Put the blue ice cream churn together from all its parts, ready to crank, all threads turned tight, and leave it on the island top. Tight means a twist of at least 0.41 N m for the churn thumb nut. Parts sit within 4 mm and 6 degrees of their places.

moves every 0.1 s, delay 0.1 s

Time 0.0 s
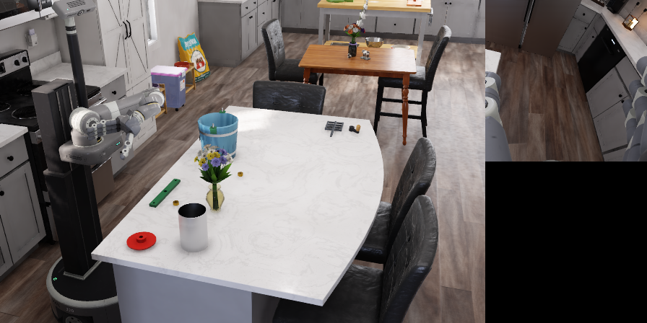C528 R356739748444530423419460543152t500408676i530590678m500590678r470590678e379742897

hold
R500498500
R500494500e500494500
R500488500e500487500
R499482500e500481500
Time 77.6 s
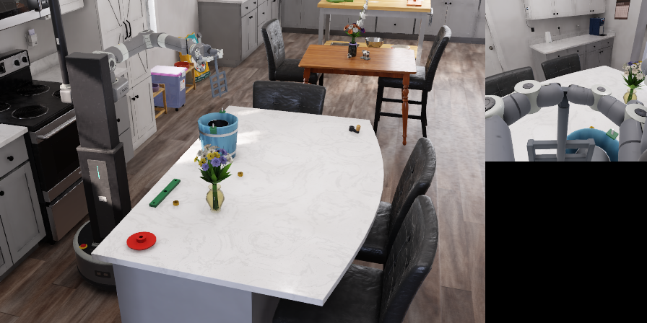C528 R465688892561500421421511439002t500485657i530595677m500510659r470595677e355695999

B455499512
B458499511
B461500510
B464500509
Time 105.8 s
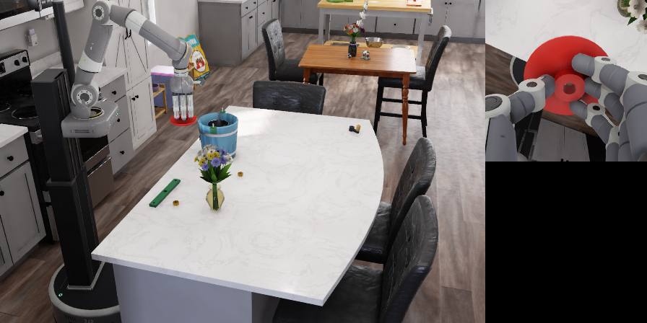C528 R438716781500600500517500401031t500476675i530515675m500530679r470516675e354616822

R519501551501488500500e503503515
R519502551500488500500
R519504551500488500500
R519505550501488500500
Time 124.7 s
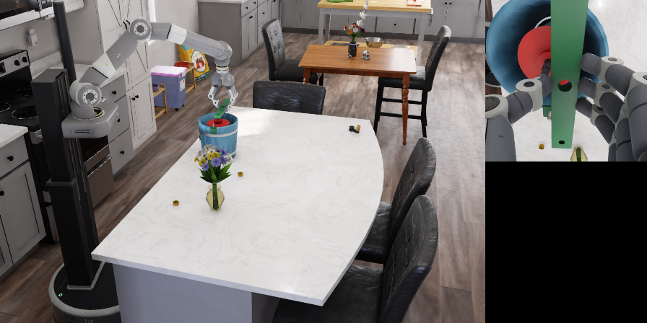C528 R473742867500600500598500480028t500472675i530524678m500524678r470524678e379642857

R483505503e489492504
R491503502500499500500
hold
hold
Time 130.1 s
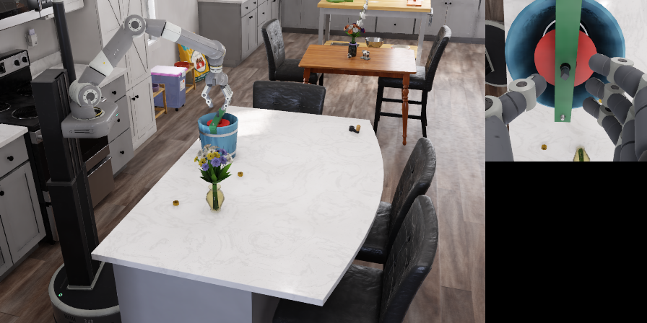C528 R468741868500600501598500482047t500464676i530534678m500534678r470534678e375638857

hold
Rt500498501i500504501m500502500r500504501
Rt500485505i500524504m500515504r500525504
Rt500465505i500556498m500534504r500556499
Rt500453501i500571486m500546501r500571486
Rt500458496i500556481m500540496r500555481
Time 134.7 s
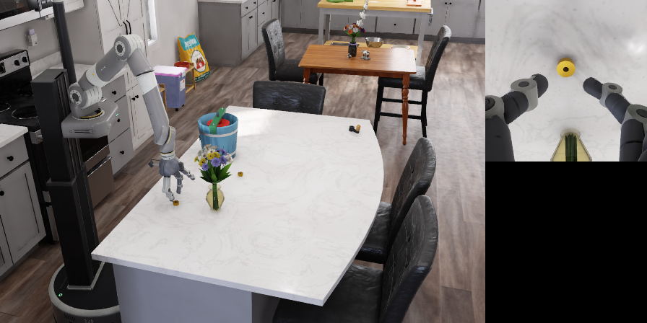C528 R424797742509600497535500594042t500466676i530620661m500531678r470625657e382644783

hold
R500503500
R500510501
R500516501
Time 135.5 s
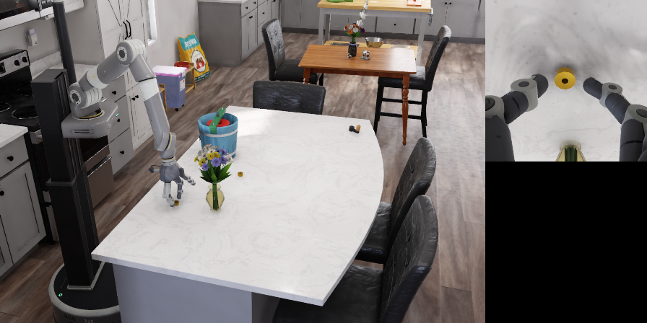C528 R424806743509600497536500593042t500466676i530620661m500531678r470625657e386650779

R500504500
hold
hold
Rt500507500m500492500
Rt500511500m500488500
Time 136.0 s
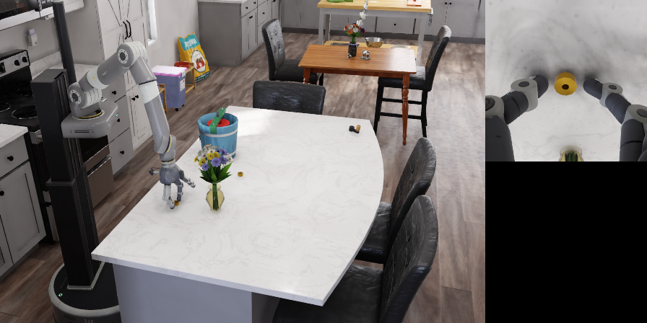C528 R424807743509600497536500593042t500466676i530620661m500531678r470625657e386651778

Rt500512500m500488500
Rt500503500m500496499
Rt500506498i500502498m500491496r500495505
Rt500510497i500498502m500485494r500493506
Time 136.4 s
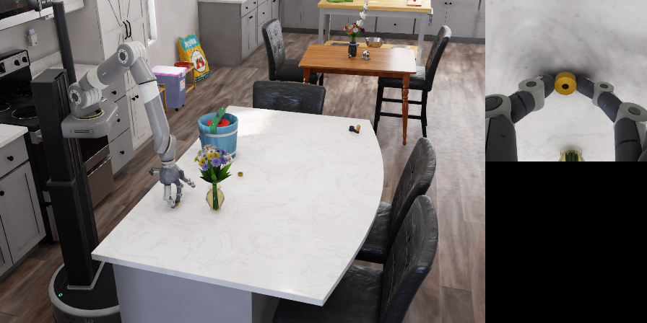C528 R424807742509600496536500593024t500474676i530619662m500522678r470625657e386651778

Rt500511496i500495504m500485494r500493506
Rt500511496i500494505m500486495r500492506
Rt500511496i500493505m500486495r500492506
Rr500492506
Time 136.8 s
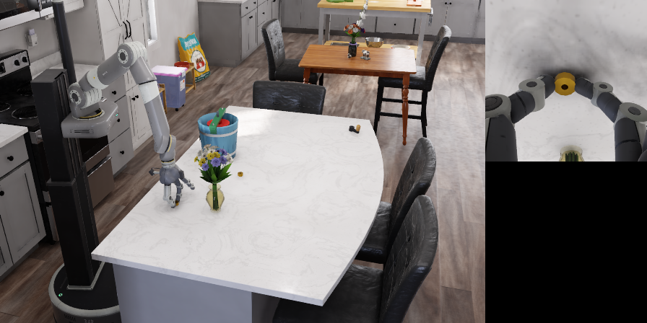C528 R424807743509600496536500593020t500476675i530614666m500519677r470615665e386651778

Ri500497502m500485495r500492505
R500496501r500492505
R500485501500500499500
R502473504499501498500i500502499r500494504
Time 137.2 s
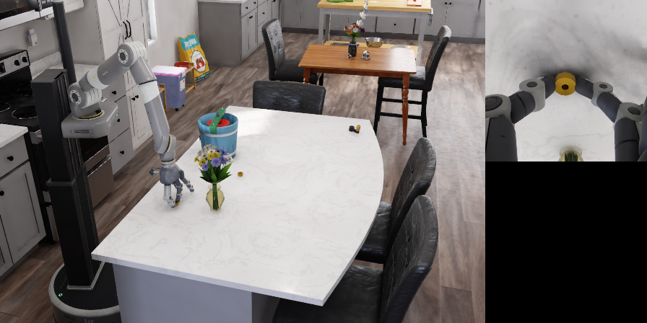C528 R424806743509600497535500594020t500476675i530606671m500520677r470605671e384649779

R504463511498504496500
R506457517498506494500
R507454520498506492500r500500499e475465527
R507454521498507492500
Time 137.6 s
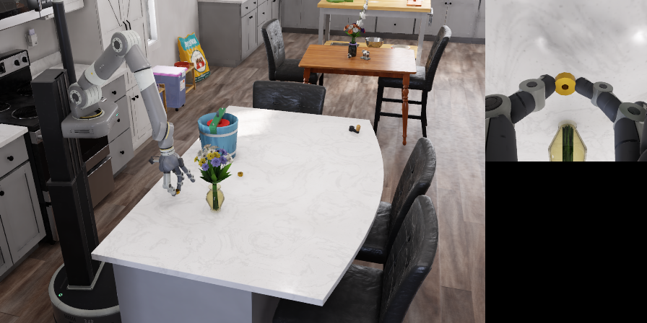C528 R426789748517598493541499591020t500476675i530608670m500520677r470601674e375634789

R508454521499507492500r500500499
R508454522499507491500r500496502
R508454521499507491500r500494503
R508455522499506492500
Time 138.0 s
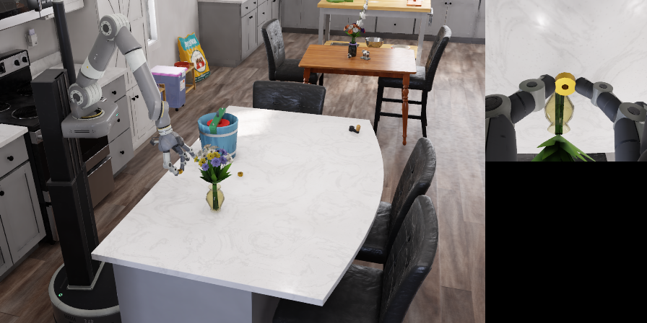C528 R429769758529595488551495586020t500476675i530608670m500520677r470599675e361621802

R509456524500506492500
R510458526501507492500
R511460528501507492500
R513465533502507492500
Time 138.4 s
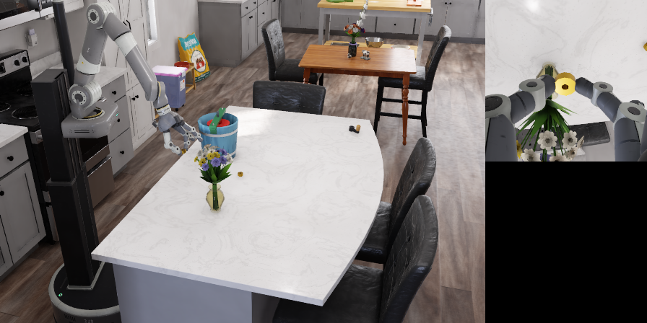C528 R433749769540591485558488580020t500476675i530608670m500520677r470595676e346614813

R516470538504507493500
R517477541506506494500
R519485543507506495500
R519492545508506497500
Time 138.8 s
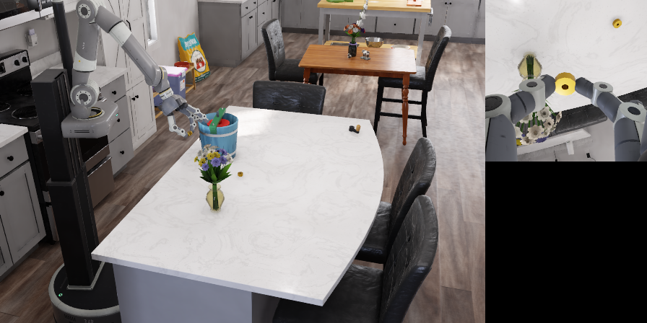C528 R440737786547587487564476573020t500476675i530608670m500520677r470595676e337611819

R520497547508505499500
R521499548508505501500
R520499548507505504500
R520499547506506508500
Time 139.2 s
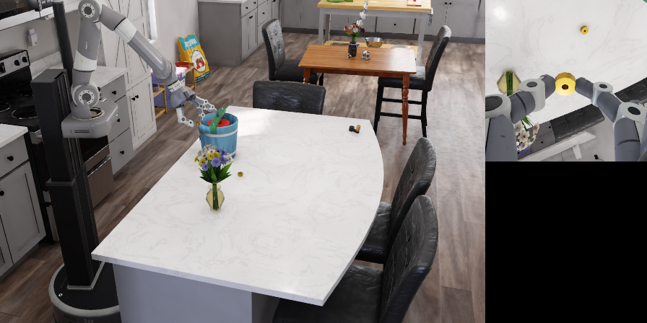C528 R449736807546588493570468564020t500476675i530608670m500520677r470595676e342613825

R521499547505507511500
R521500546503506514500
R520500542501506516500
R518499538500506516500
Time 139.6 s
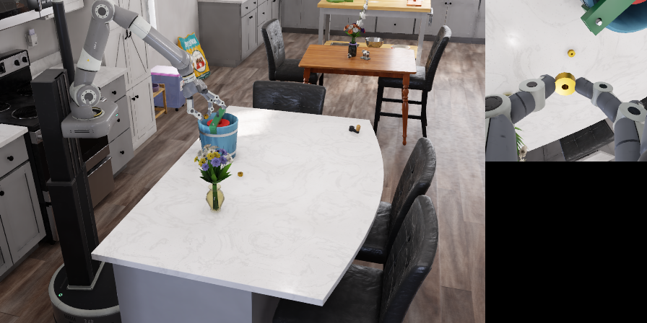C528 R457736827528596494581480555020t500476675i530608670m500520677r470595676e355619837

R516500535500506515500
R512504528500505513500
R508510518500503508500
R504511508500501504500
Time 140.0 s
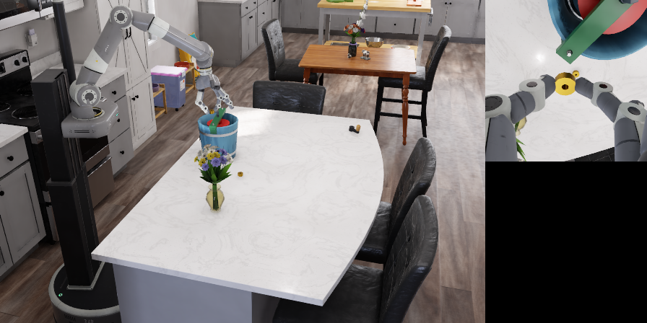C528 R463737841507599491588498548020t500476675i530608670m500520677r470595676e369628845

R501506502
hold
hold
R499507499500500499500
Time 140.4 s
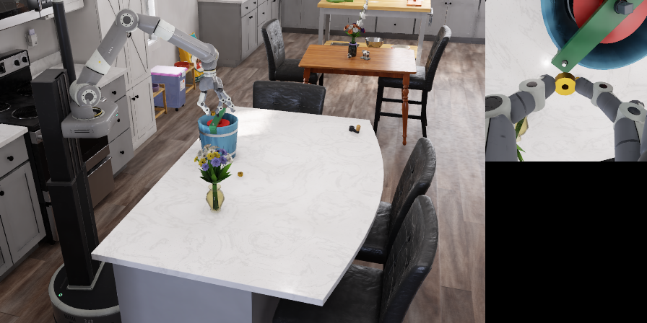C528 R463740842505599491588500548020t500476675i530608670m500520677r470595676e370630846

R499515498500500498500
R499520499
R500520500
R500516500
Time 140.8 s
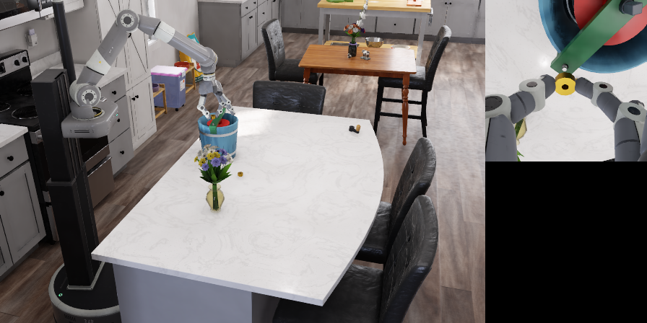C528 R463746842506599491588499548020t500476675i530608670m500520677r470595676e372631847

R500510500
R499506500
R499505500
R500503500
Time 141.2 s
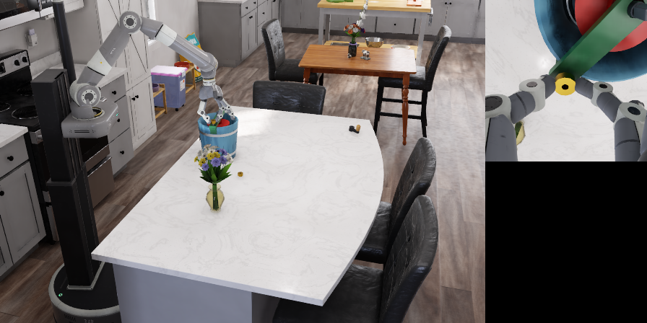C528 R463751842506599491588499548020t500476675i530608670m500520677r470595676e373632847

hold
hold
R501501500500507500500t500510497m500487495
R501501500500515500500
R501501500500518500500t500509497m500488496e502506511
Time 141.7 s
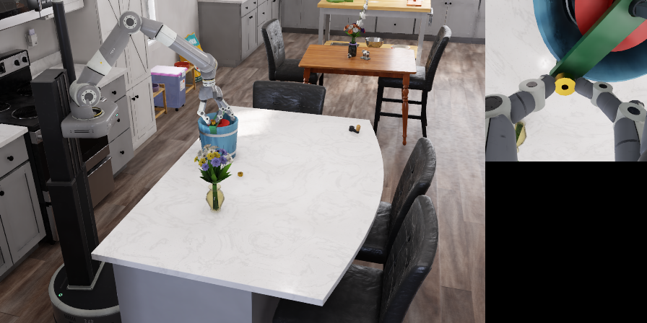C528 R463751842506599491591498541020t500476675i530608670m500519677r470595676e374633848

R501501500500518500500
R500501500500517500500
R500501500500517500500
R500501500500518500500
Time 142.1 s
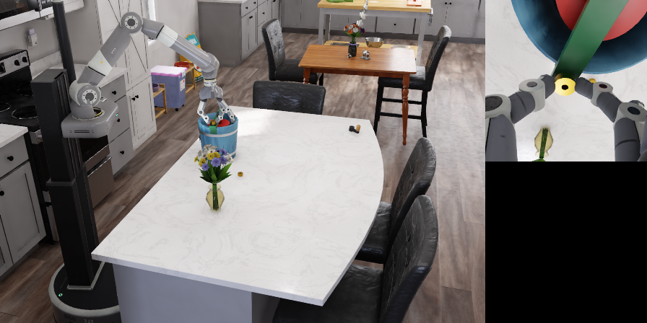C528 R463751842504599490599498516020t500476675i530608670m500520677r470595676e374635852

R500501500500518500500
R500501500500517500500
R500501500500517501500
R500501500500518501500
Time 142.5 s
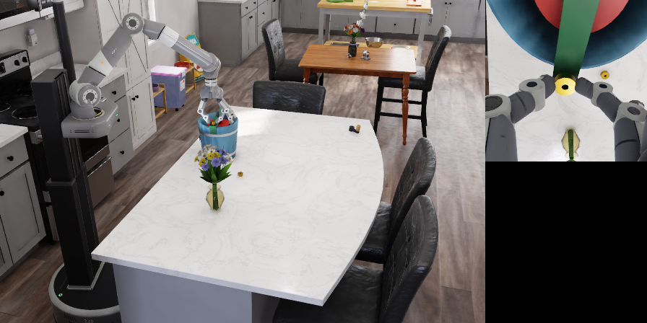C528 R463751842501599489599498489020t500476675i530608670m500520677r470595676e375637855

R500501500500517500500t500507498m500491497
R500501500500510500500t500502499m500497499
Rt500499500m500501500
Rt500498500m500502500
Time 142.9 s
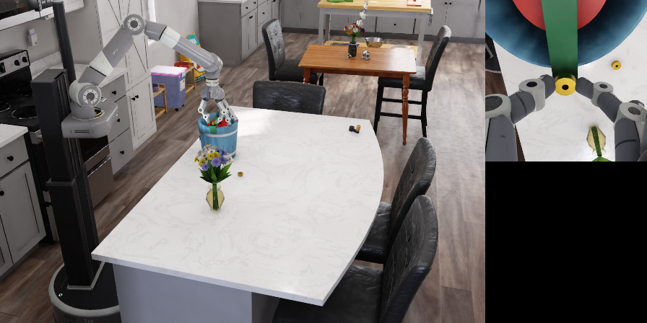C528 R463751842498599489595498470022t500475675i530608670m500521677r470595676e376639856

Rt500497500m500503500
Rt500496500m500503500
R500500500
Ri500508494m500504500r500514492
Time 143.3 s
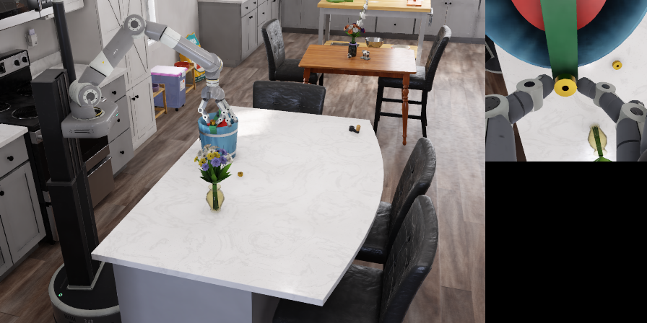C528 R463751842498599489595499470028t500472675i530608670m500524677r470595676e376639856

Rr500517491
R500499500502499500500t500499501i500509493r500516490
R499498500504497499500i500510492r500516489
R499498499505496499500i500508493r500513490
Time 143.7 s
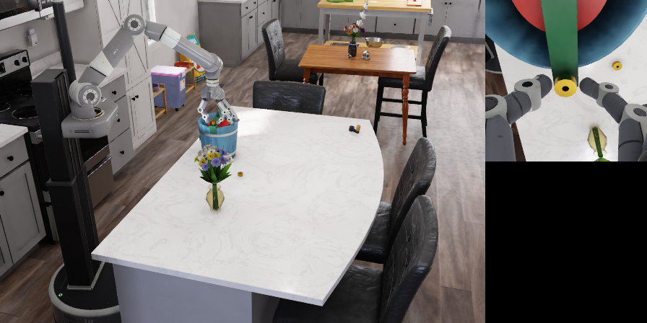C528 R463751842498600491596499471033t500470675i530617664m500527678r470612667e376638855

R499498499506495499500i500506495
R500498499505496499500m500501501r500503497
R500499499504494500500t500501500r500502498
R499500499502479500500t500504499i500501499m500495499r500501499
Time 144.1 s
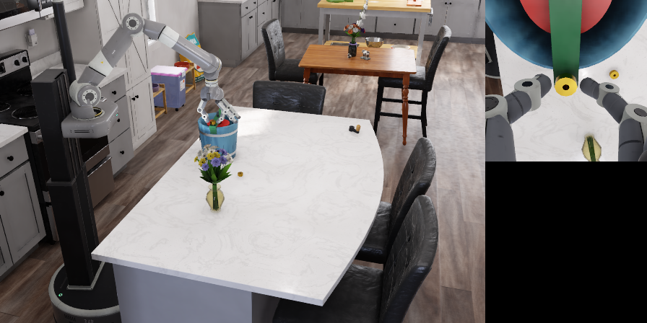C528 R463750842500600498598500478035t500470676i530624658m500528678r470622660e376635850

R500500500501463500500t500501500i500501499m500499500r500504496
R499499500500456500500e501496487
R500499500500458500500
R500500500500474500500r500503497
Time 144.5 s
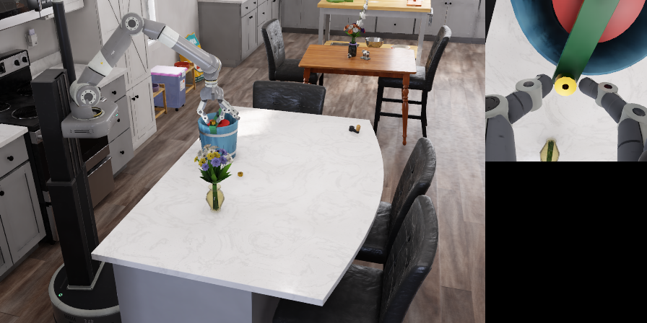C528 R463750842500600500595500532032t500471676i530623658m500527678r470621660e376634844

R500500500500491500500
hold
Rr500503497
hold
hold
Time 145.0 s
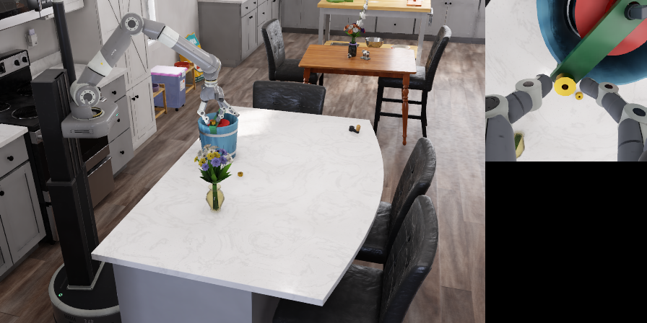C528 R463750842500600500589500547032t500471676i530623658m500527678r470619662e376633843

Rt500505500m500495500r500505495
hold
Rt500505500m500495500
Rt500501500m500495500
Rt500499500m500495500
Rt500503499i500501499m500497499
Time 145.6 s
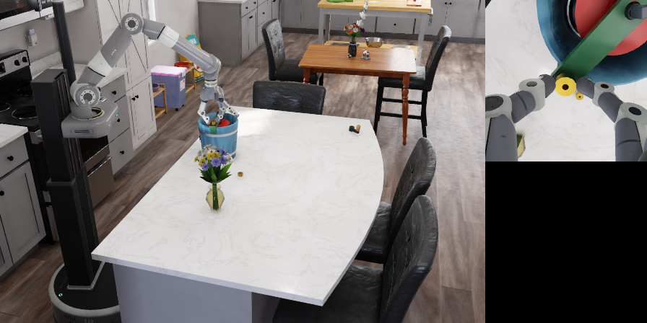C528 R463750842500600500589500546023t500474676i530623658m500521679r470619662e376633843

Rt500507498i500499501m500492497r500503498
R500500499t500511497i500495504m500487495r500498501
R500500499500513500500t500511496i500491507m500486494r500494504
R500500500500534500500t500511497i500492506r500492506
R500500500500549500500i500492506m500485495r500492505
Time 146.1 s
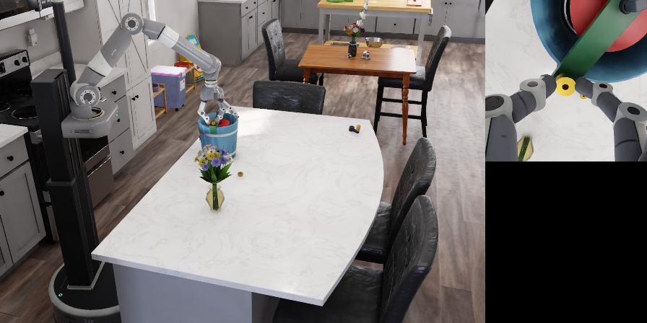C528 R463751842500600500597500524020t500476676i530615665m500520678r470615665e376634846

R500499500500554500500t500510497i500492505r500492505e499506521
R500500500500554500500i500492505r500492505
R500500500500553500500i500492505m500484494r500492505
R499500500500554500500i500492505r500492505
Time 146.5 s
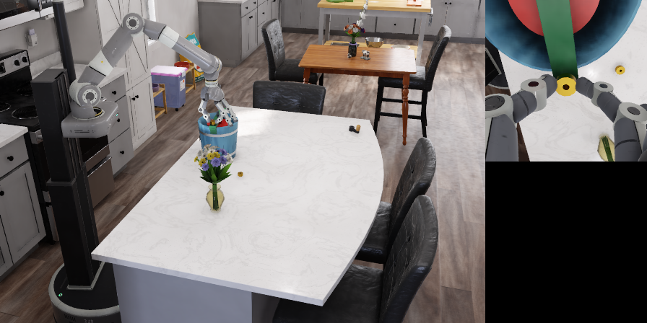C528 R463751842500600500584500445020t500477676i530606671m500521678r470605671e376637854

R499500500500554500500i500493504r500492504
R499500500500553500500e498513523
R498500500500553500500
R498499501500554500500i500498500r500497501
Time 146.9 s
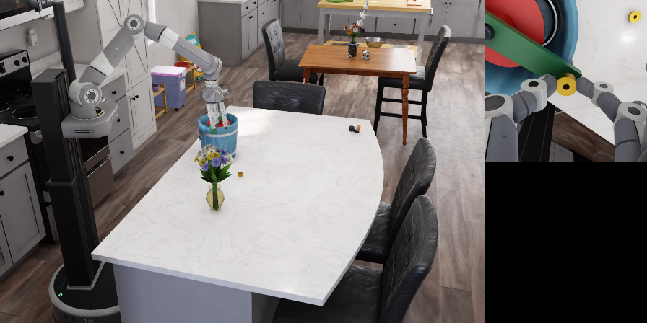C528 R463751841500600500516500401020t500477676i530599675m500521678r470597675e375642864

R498500501500554500500
R498500502500554500500i500498501m500484494
R498500502500554500500i500497501e501521524
R498500502501554500500
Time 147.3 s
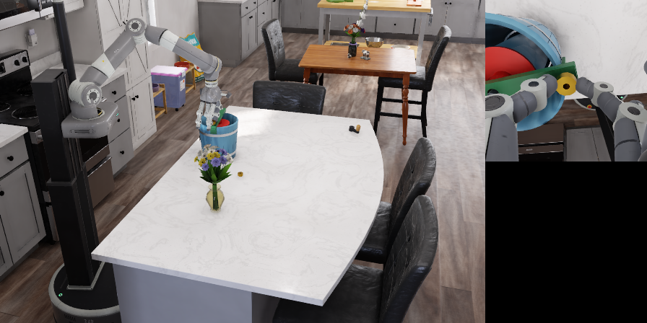C528 R463751841500600499438500422020t500477676i530596676m500521678r470595676e375650873

R499500502501553500500
R499500503500553501500t500504498i500501500m500492497
R499500503500554501500t500501500m500499500
R500500503500537500500t500499500m500501500
